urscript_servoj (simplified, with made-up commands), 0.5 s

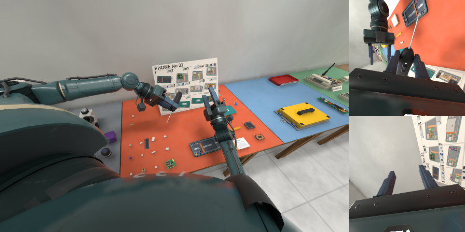R joints 23 -8 -31 73 -25 20 -51, 578 115 222, 67 63 39, 21 34 -92, 56. L joints 46 78 -58 113 116 -41 17, 449 234 189, 35 -72 -60, 9 67 -74, 33. Torso joints 390. Base. Head 28 47. Camera 99 38 557, 60 32 -73, 47 -88 0
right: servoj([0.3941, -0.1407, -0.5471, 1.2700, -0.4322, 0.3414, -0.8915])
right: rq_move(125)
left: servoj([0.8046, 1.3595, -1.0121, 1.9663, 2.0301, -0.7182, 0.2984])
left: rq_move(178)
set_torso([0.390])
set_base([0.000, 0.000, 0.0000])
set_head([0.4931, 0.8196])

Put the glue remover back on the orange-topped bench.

right: servoj([0.5015, -0.0035, -0.6769, 1.3327, -0.4506, 0.4347, -0.9044])
left: servoj([0.8431, 1.4571, -1.0472, 1.9699, 1.7622, -0.9726, 0.3822])
left: rq_move(195)
set_base([0.000, 0.000, 0.0003])
